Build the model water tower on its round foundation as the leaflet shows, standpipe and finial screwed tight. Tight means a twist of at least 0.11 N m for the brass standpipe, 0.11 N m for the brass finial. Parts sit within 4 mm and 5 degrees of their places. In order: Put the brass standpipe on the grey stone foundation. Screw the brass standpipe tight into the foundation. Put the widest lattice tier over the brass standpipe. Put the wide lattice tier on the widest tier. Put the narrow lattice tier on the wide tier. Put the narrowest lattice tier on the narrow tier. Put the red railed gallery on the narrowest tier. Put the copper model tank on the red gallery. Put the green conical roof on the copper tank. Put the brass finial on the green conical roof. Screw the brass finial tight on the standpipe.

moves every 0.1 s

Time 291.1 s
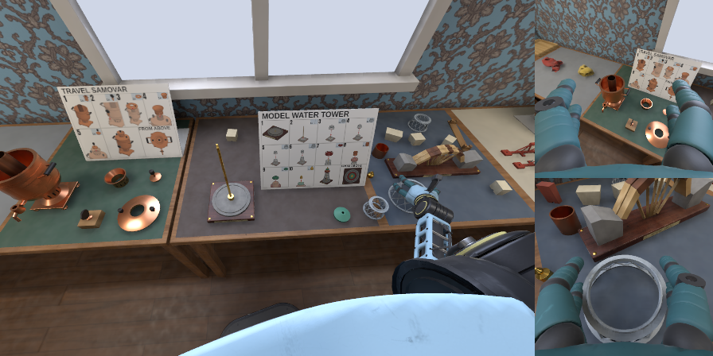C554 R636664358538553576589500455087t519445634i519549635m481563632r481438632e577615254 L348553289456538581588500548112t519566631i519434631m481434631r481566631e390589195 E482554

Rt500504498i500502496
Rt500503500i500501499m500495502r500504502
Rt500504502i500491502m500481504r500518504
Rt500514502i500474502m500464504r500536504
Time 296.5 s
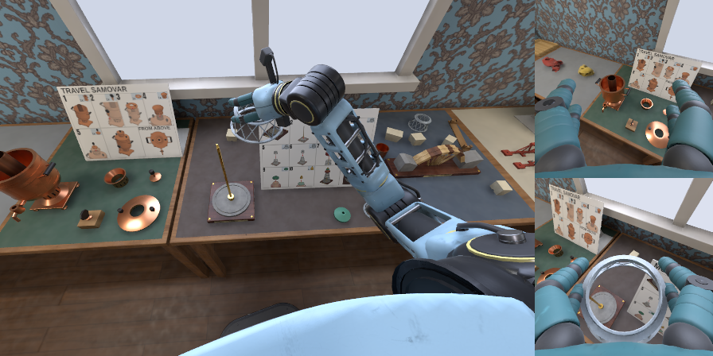C554 R488577359451553569581499558083t519450631i519549631m481559629r481441629e568601297 L349553289456538581588500548112t519566631i519434631m481434631r481566631e390589195 E482554

R432496485500502500500e445492516
R438499484500502501500e451492510
R448501485501502501500
R464501488
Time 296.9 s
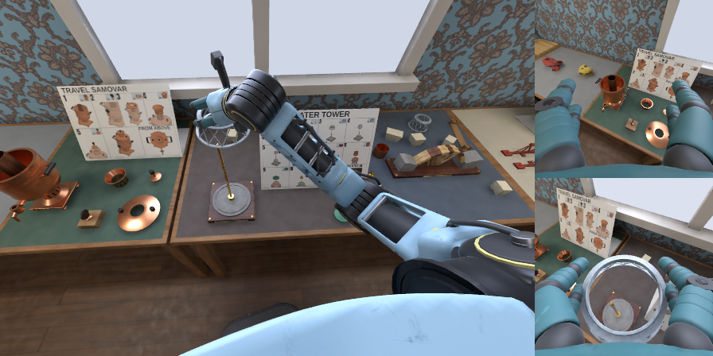C554 R468577355453553571583499555083t519450631i519549631m481559629r481441629e551598301 L349553288456538581588500548112t519566631i519434631m481434631r481566631e390589195 E482554

R481500493
hold
hold
R501499499
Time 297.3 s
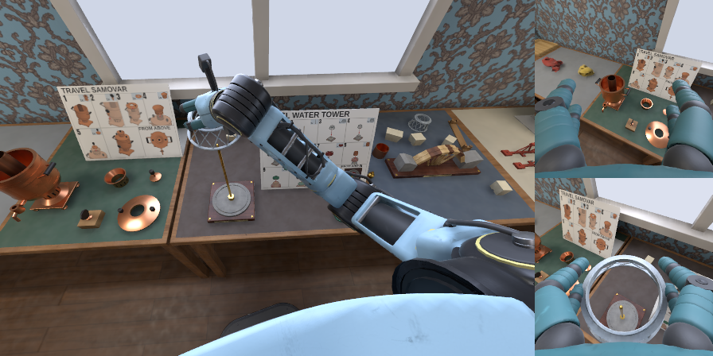C554 R464577353453553571583499555083t519450631i519549631m481559629r481441629e547598301 L349553289456538581588500548112t519566631i519434631m481434631r481566631e390589195 E482554

hold
R501501498
R501511497499500500500
R501524495
R501540493498501499500e512514486
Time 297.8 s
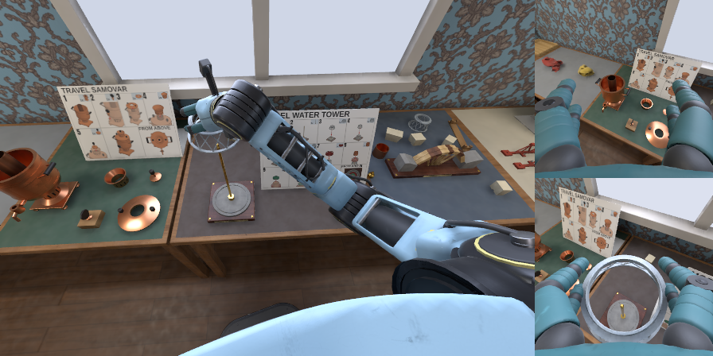C554 R464580353453553571583500555083t519450631i519549631m481559629r481441629e548599300 L349553289456538581588500548112t519566631i519434631m481434631r481566631e390589195 E482554

R501553492497500499500e516517482
R501560493e519518479
R501564495e519518478
R501564497e518516478
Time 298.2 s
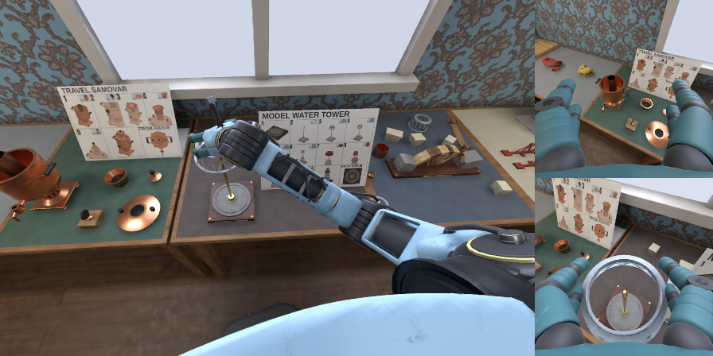C554 R464599351454555569583501555083t519450631i519549631m481559629r481441629e554606293 L349553289456538581588500548112t519566631i519434631m481434631r481566631e390589195 E482554

R502565498e515514479
R502564498500500500500e513512480
R502565498e510510481
R502565498e506509483
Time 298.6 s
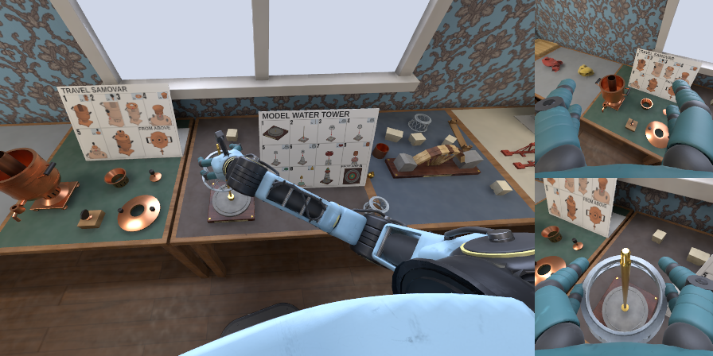C554 R464622351454555569583500555083t519450631i519549631m481559629r481441629e559610286 L349553289456538581588500548112t519566631i519434631m481434631r481566631e390589195 E482554

R502565498e502508484
R502564499e499508485
R501562498e495507486
R501555498e493506489
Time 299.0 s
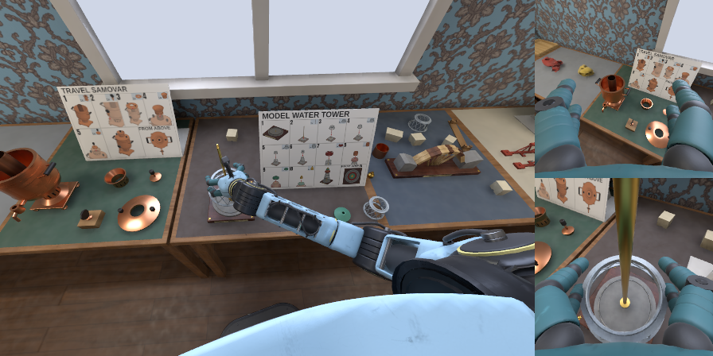C554 R464644351454555569584501555083t519450631i519549631m481559629r481441629e559613281 L349553289456538581588500548112t519566631i519434631m481434631r481566631e390589195 E482554

R501544498
R501526498
R502512499
hold
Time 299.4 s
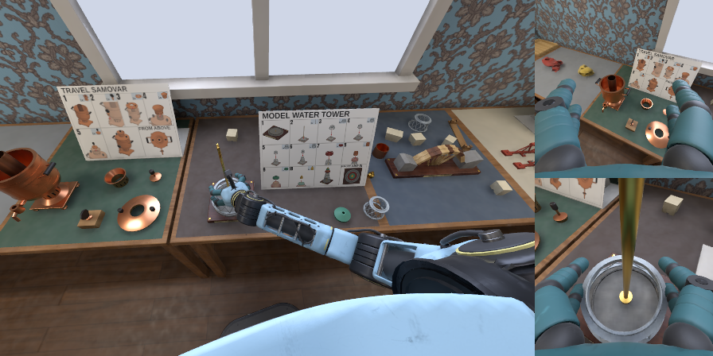C554 R464655351454555569583500555083t519450631i519549631m481559629r481441629e557614278 L349553289456538581588500548112t519566631i519434631m481434631r481566631e390588195 E482554

hold
hold
hold
R501499500
R501501500
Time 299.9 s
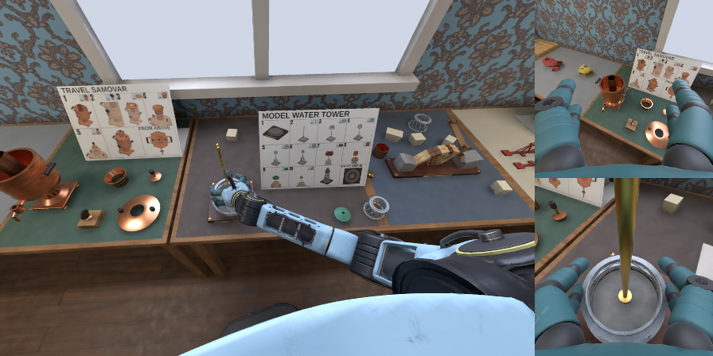C554 R464656351454555569583500555083t519450631i519549631m481559629r481441629e557614278 L349553289456538581588500548112t519566631i519434631m481434631r481566631e390588195 E482554

R501503501
R501504500
R501504500
R502504499
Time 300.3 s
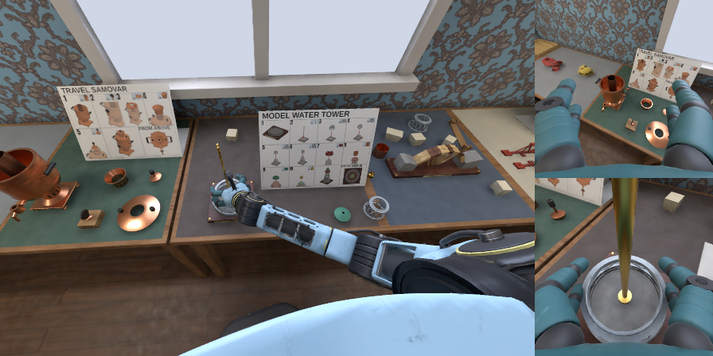C554 R464658351454555569583501555083t519450631i519549631m481559629r481441629e557614278 L349553289456538581588500548112t519566631i519434631m481434631r481566631e390588195 E482554

R502503499
hold
R501501499
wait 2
R501499499t500492500i500508499m500454500r500546500
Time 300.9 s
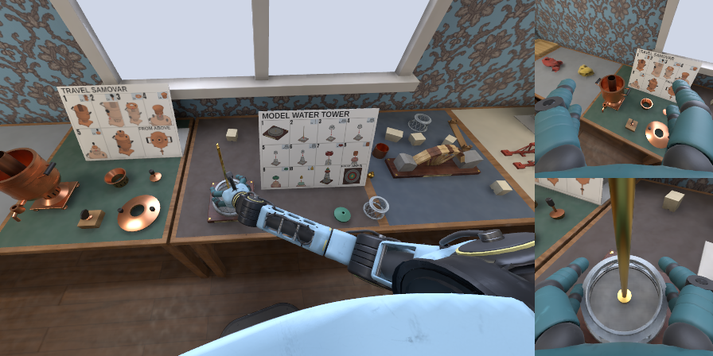C554 R464658351454555569583501555083t519450631i519549631m481560629r481441629e556614278 L349553289456538581588500548112t519566631i519434631m481434631r481566631e390589195 E482554

R502498498t500484499i500520498m500466507r500534507
R502497498t500479497i500523496m500473508r500526508
Rt500483496m500476507r500524507
Rm500477506r500522506
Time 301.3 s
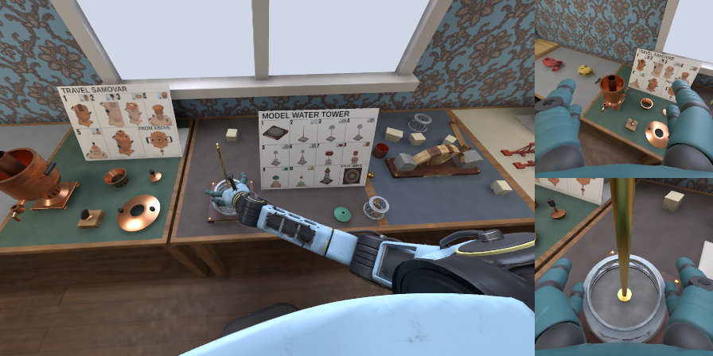C554 R464658351454555569583501555112t519429628i519571628m481562632r481439633e557614278 L349553289456538581588500548112t519566631i519434631m481434631r481566631e390589195 E482554

Rm500479505r500519505
R501499499500500499500m500482504r500517504
Rm500484504r500515504
Rm500486503r500513503
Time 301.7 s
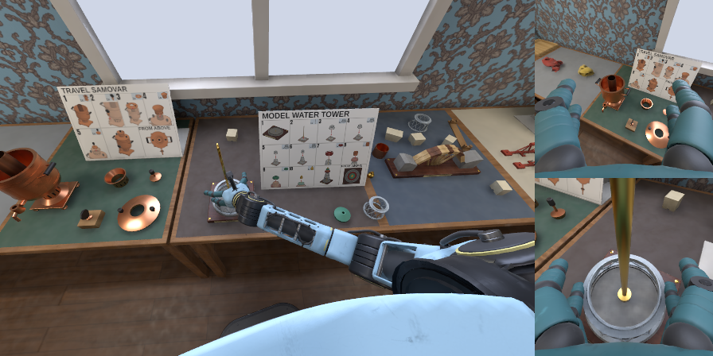C554 R464657351454556569583501555112t519427627i519573628m481562633r481438633e557614278 L349553289456538581588500548112t519566631i519434631m481434631r481566631e390588195 E482554

Rm500489503r500510502
R502499499m500491502r500508502
Rm500493501r500505501
Rm500495500r500503500
R501499499m500498500r500501500
Rm500500499r500500499
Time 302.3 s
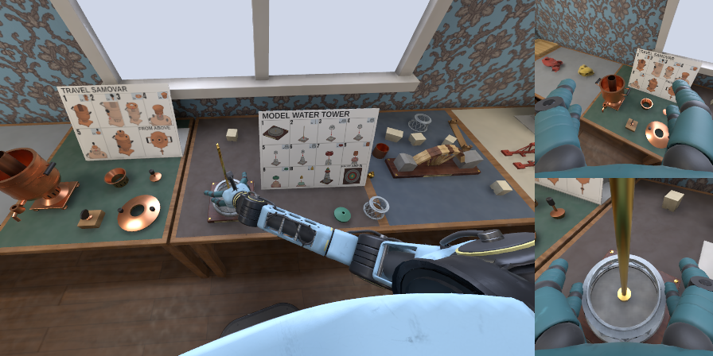C554 R464657351454556569583500555112t519427627i519573628m481562632r481437632e557614278 L349553289456538581588500548112t519566631i519434631m481434631r481566631e390588195 E482554

Rm500502499r500498498
Rm500504498r500496498
Rm500505498r500494497
Rm500507497r500492497
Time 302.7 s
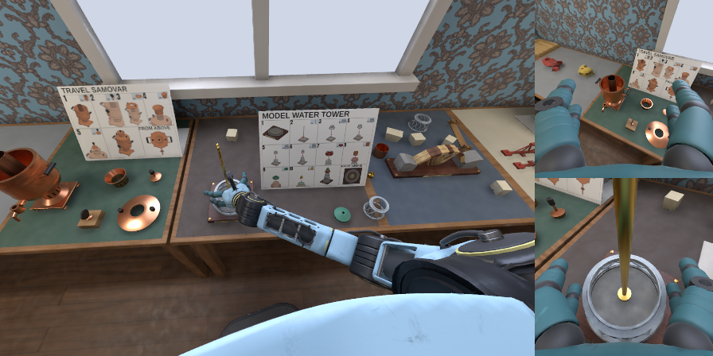C554 R464657351454556569583500555112t519427627i519573628m481566630r481433629e557614278 L349553289456538581588500548112t519566631i519434631m481434631r481566631e390589195 E482554

Rm500507497r500493497
Rm500506498
Rm500504498
Rt500497498i500503498m500505498r500496498
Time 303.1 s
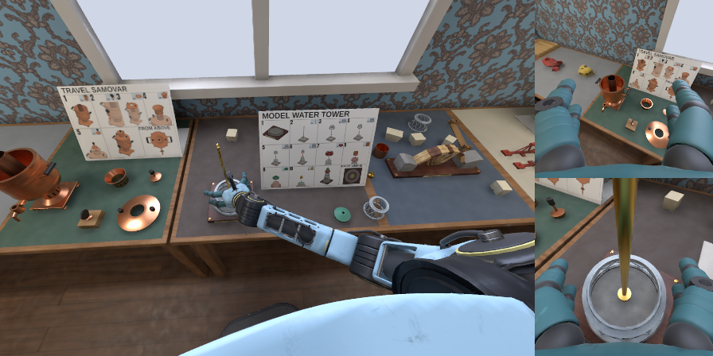C554 R464657351454556569583500555112t519427627i519573628m481573627r481428627e557614278 L349553289456538581588500548112t519566631i519434631m481434631r481566631e390588195 E482554

Rm500504498
hold
Rr500498499
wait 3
R504493496t500498498i500503498m500503498r500497498
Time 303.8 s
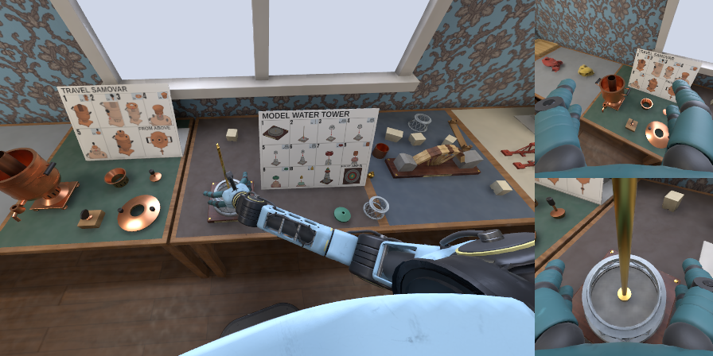C554 R464657351454556569583500555112t519424625i519576626m481576626r481424625e557614278 L349553289456538581588500548112t519566631i519434631m481434631r481566631e390588195 E482554

R506485492
R509475487t500498498
R512468484t500506504i500492505m500491505r500508505e520498499
R514461482500498500500t500511507i500486507m500486507r500513507
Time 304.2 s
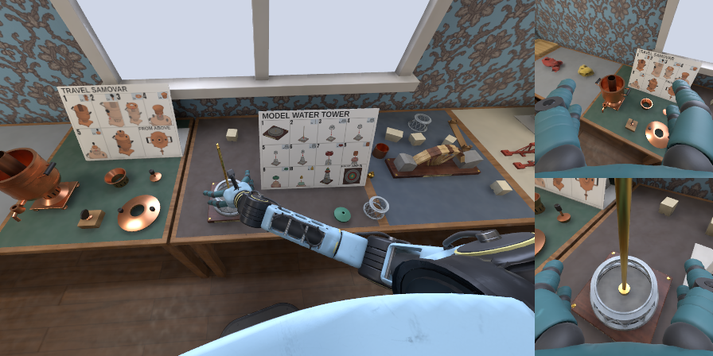C554 R468647346454556569583500556112t519427627i519573627m481573627r481427627e564614277 L349553289456538581588500548112t519566631i519434631m481434631r481566631e390589195 E482554

R517454483500496500500r500513507
R521445489501492501500i500494503m500495503r500506503
R526437496502488501500t500504502i500497502m500497502r500504502e542479520
R530433503503485502500t500502501i500494502m500494502e549469528
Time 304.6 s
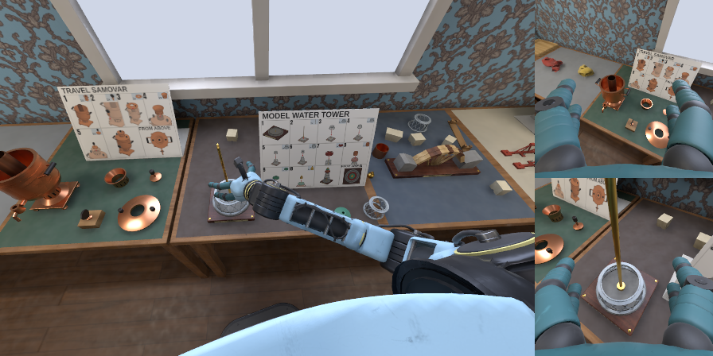C554 R474630343447555565578500563112t519434631i519566631m481566631r481434631e573611280 L349553289456538581588500548112t519566631i519434631m481434631r481566631e390589195 E482554

R533431509503483503500t500506502i500486504m500486504r500510503
R536433515503482504500t500503501i500497501m500497501r500504501
R536435521504481504500t500507502i500492502m500492502r500511503
R533439530505480505500t500499499i500506498m500506498r500497499
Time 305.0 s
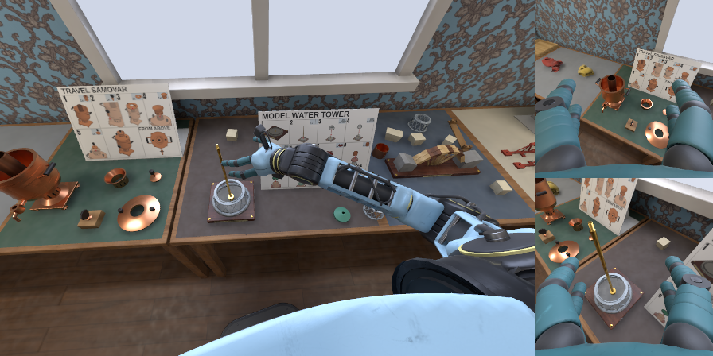C554 R485609348433550554563500578103t519439632i519558633m481558633r481441633e590596289 L348553289456538581588500548112t519566631i519434631m481434631r481566631e390589195 E482554

R529444538505480507500
R523451541505483508500r500494498
R518460537504487508500
R511474525503492505500
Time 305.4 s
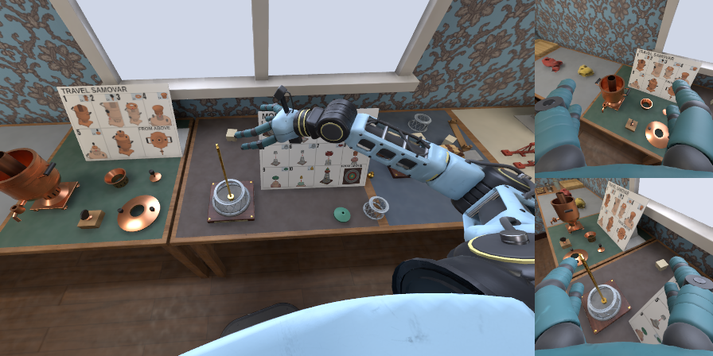C554 R492594360420542542547500588111t519436631i519563631m481564631r481437631e599580295 L348553289456538581588500548112t519566631i519434631m481434631r481566631e390589195 E482554

hold
hold
R501498500
hold
hold
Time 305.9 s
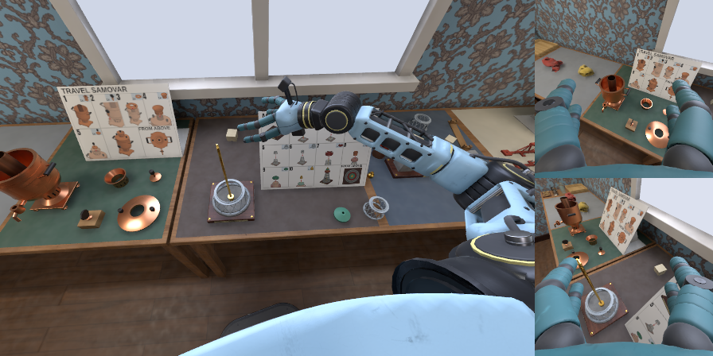C554 R492592363418541541545500589111t519436631i519563631m481564631r481436631e600578297 L349553289456538581588500548112t519566631i519434631m481434631r481566631e390589195 E482554

B501498501
B503491503
B506482507
B509473511
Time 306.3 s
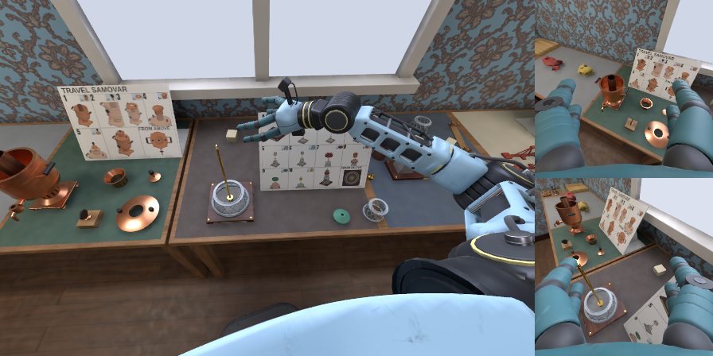C554 R493591363419541541545500589111t519436631i519563631m481564631r481436631e601578298 L349554289456538581588499548112t519566631i519434631m481434631r481566631e391589196 E482554

B512464514
B515456517
B517450520
B519445523
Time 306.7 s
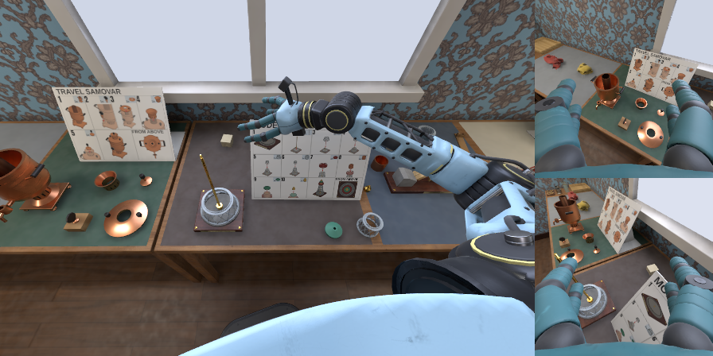C554 R493592363419541541545500589111t519436631i519563631m481564631r481436631e600578297 L349553289456538581588500548112t519566631i519434631m481434631r481566631e390588195 E482554

B521440524
B522437525
B523436526
B523436526
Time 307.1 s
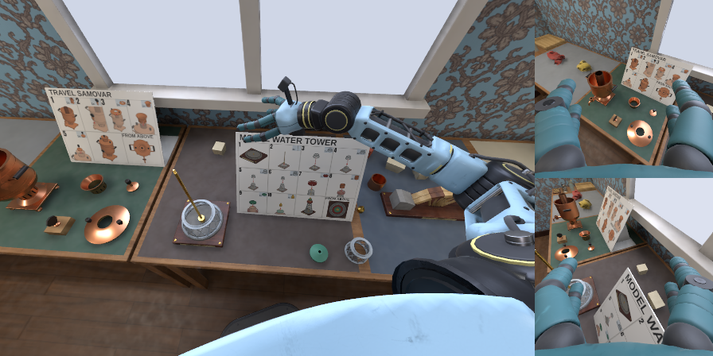C554 R492592363419541541545500589111t519436631i519563631m481564631r481436631e600578297 L348553289456538581588500548112t519566631i519434631m481434631r481566631e390589195 E482554

B522437525
B521439524
B520444523
B518449521
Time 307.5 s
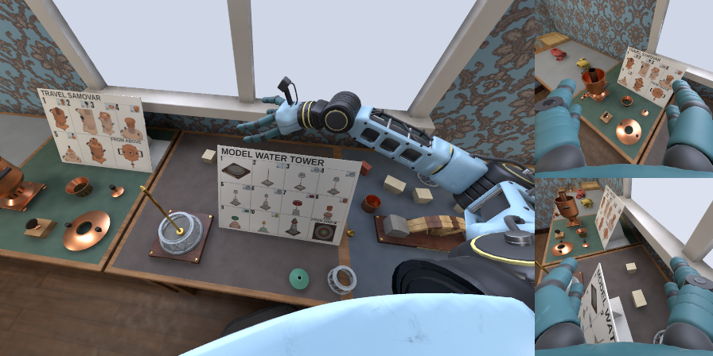C554 R492592362418541541545500589111t519436631i519564631m481564631r481436631e599578296 L348553289456538581588500548112t519566631i519434631m481434631r481566631e389589195 E482554

B515456518
B512463515
B510472511
B507481507
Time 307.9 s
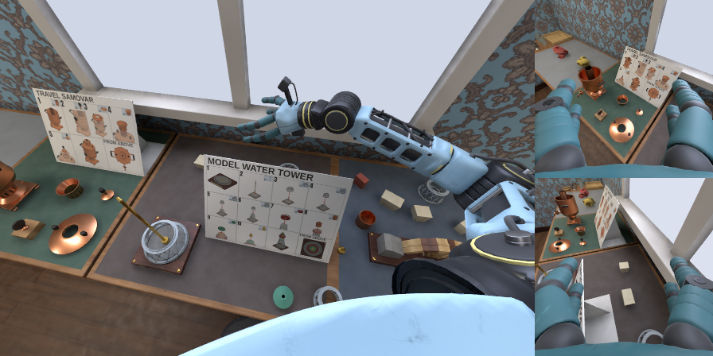C554 R492592362418541541545500589111t519436631i519564631m481564631r481436631e599578296 L348553288456538581588500548112t519566631i519434631m481434631r481566631e389589194 E482554

B503490504
hold
hold
hold
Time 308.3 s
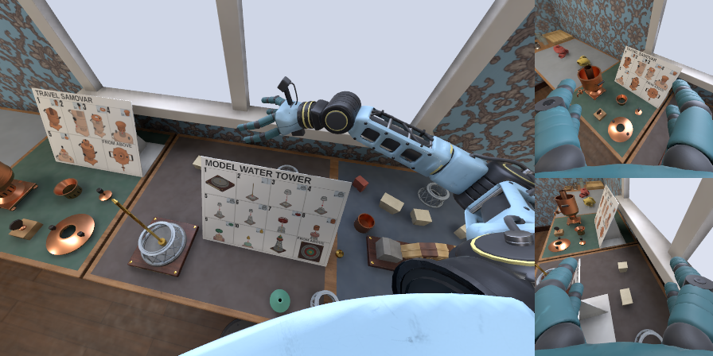C554 R492591362418541541545500589111t519436631i519564631m481564631r481436631e600578296 L348553288456538581588500548112t519566631i519434631m481434631r481566631e390589195 E482554

hold
hold
hold
hold
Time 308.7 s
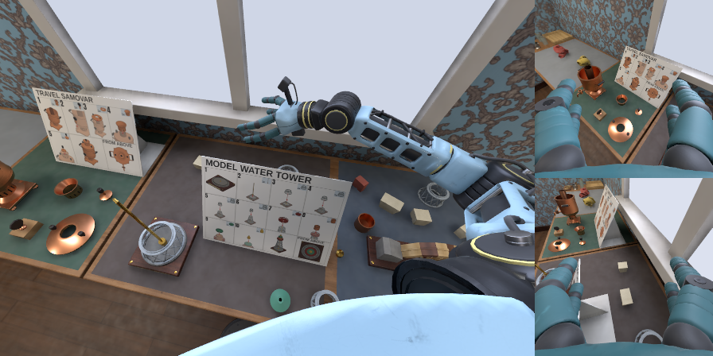C554 R492592363418541541545500589111t519436631i519564631m481564631r481436631e600578296 L348553289456538581588500548112t519566631i519434631m481434631r481566631e390589195 E482554

hold
R508509504500496500500
R518521510500493500500
R531537514500489500500
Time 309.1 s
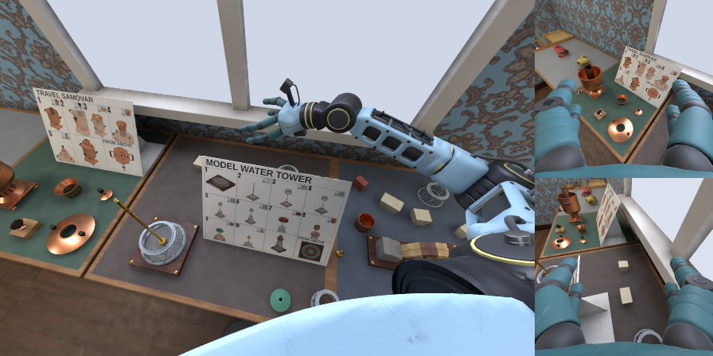C554 R494594364417541538542500591111t519436631i519564631m481564631r481436631e601578296 L349553289456538581588500548112t519566631i519434631m481434631r481566631e390589195 E482554

R539549514500488500500
R544556509500489500500
R545559501500491501500
R544561494501494501500
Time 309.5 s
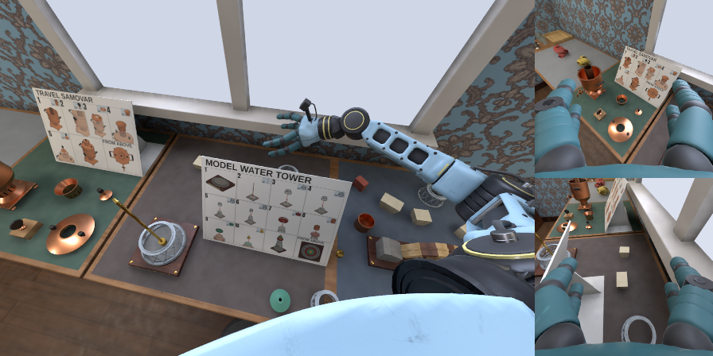C554 R508612367413541527530501595111t519436631i519564631m481564631r481436631e601583291 L348553289456538581588500548112t519566631i519434631m481434631r481566631e390589195 E482554

R542562489
R539564486501501500500
R534566487500505499500
R524567495500509499500
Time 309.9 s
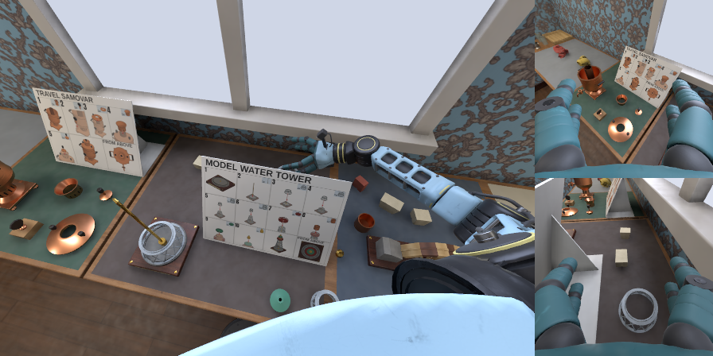C554 R521634364412540527529500596111t519436631i519564631m481564631r481436631e601591283 L348553289456538581588500548112t519566631i519434631m481434631r481566631e390589195 E482554

R512565506500512499500
R498551518500512499500
R487534523500511499500
R487516519500508499500
